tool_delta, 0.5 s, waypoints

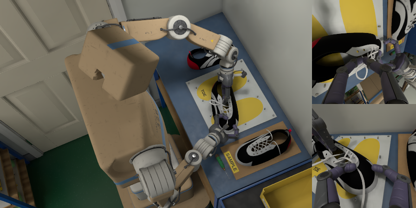R 141 1616 635, 57 46 68, 65 25 -72, 34, tips 0 -25 130, 0 25 131. L 118 1575 727, -4 87 -49, 15 -48 -87, 0, tips 0 3 146, 0 -7 147. Base. Camera 1660, -11 90 41, 99 12 0

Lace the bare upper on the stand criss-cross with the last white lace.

R497502502499499499499t500500500i500500500 L495528474488511528500t500478487i500533479 B500500500
